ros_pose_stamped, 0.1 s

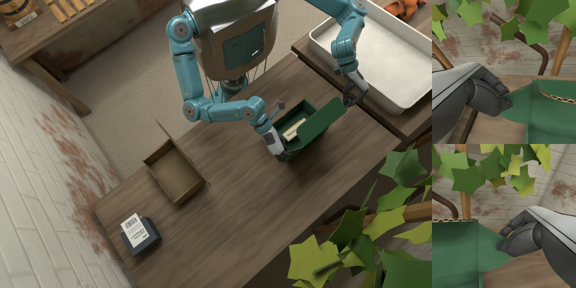R 625 -98 984, 26 44 -86, 92 -38 8, 0, tips 14 43 124, 21 55 125, 0 55 126. L 574 214 984, 27 -39 -88, -73 -68 7, 0, tips 13 -40 123, 21 -50 124, 3 -53 126. Base. Camera 837 -388 1927, -37 7 -93, 46 88 -11
right_pose: {position: {x: 0.6246, y: -0.0984, z: 0.9839}, orientation: {x: -0.796, y: -0.544, z: -0.240, w: 0.115}}
right_gripper: {position: 0.0000}
right_thumb: {thumb_x: 0.0137, thumb_y: 0.0432, thumb_z: 0.1236}
right_index: {index_x: 0.0211, index_y: 0.0547, index_z: 0.1247}
right_middle: {middle_x: 0.0004, middle_y: 0.0546, middle_z: 0.1255}
left_pose: {position: {x: 0.5742, y: 0.2141, z: 0.9845}, orientation: {x: 0.892, y: -0.380, z: 0.207, w: 0.129}}
left_gripper: {position: 0.0000}
left_thumb: {thumb_x: 0.0134, thumb_y: -0.0398, thumb_z: 0.1231}
left_index: {index_x: 0.0205, index_y: -0.0504, index_z: 0.1241}
left_middle: {middle_x: 0.0034, middle_y: -0.0526, middle_z: 0.1260}
base: {forward: 0.0000, left: 0.0000, turn_left: 0.000}

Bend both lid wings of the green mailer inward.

right_pose: {position: {x: 0.6152, y: -0.0904, z: 0.9857}, orientation: {x: -0.813, y: -0.522, z: -0.237, w: 0.097}}
right_thumb: {thumb_x: 0.0201, thumb_y: 0.0778, thumb_z: 0.1046}
right_index: {index_x: 0.0199, index_y: 0.0326, index_z: 0.1129}
right_middle: {middle_x: 0.0048, middle_y: 0.0405, middle_z: 0.1176}
left_pose: {position: {x: 0.5678, y: 0.2014, z: 0.9873}, orientation: {x: 0.905, y: -0.359, z: 0.200, w: 0.115}}
left_gripper: {position: 0.0003}
left_thumb: {thumb_x: 0.0204, thumb_y: -0.0721, thumb_z: 0.1058}
left_index: {index_x: 0.0193, index_y: -0.0300, index_z: 0.1126}
left_middle: {middle_x: 0.0051, middle_y: -0.0362, middle_z: 0.1164}
